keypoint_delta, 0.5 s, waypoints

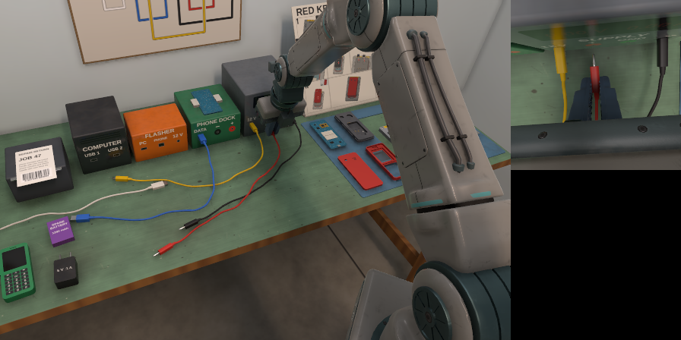R 79 671 872, -13 95 30, 91 0 41, 9. Base. Camera 718, 4 68 73, 100 -5 0

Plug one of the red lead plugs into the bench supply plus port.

R494498517508499503492499496 B500500500
